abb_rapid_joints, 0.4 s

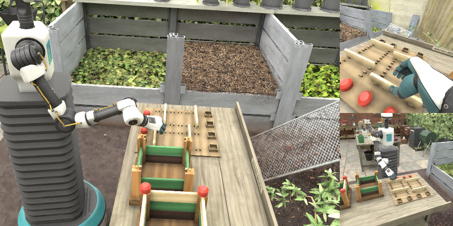R joints 19 8 90 33 -63 7, 579 -179 91, 13 49 -86, 99 -1 14, 28, tips 15 25 125, 21 69 126, 4 68 126, -12 69 122, -28 71 109. Torso joints 457. Base. Camera 394 -1537 1045, 16 83 -53, 99 -15 5
MoveAbsJ [19.3,7.6,90.4,33.3,-62.9,7.1], vmax, fine, tool0;
g_MoveTo 28.5;
Set_thumb [14.8,25.1,124.7];
Set_index [21.4,68.9,125.6];
Set_middle [4.3,68.3,125.6];
Set_ring [-12.0,69.1,121.5];
Set_little [-27.7,70.9,109.4];
Set_torso [457.0];
Set_base [0.0,0.0,0.0];

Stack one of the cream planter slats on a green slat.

MoveAbsJ [22.1,3.4,88.5,24.5,-69.1,12.2], vmax, fine, tool0;
g_MoveTo 28.4;
Set_thumb [14.6,25.2,124.7];
Set_index [21.4,69.1,125.7];
Set_middle [4.3,68.0,125.6];
Set_little [-27.7,71.1,109.4];
Set_base [0.0,0.1,0.0];
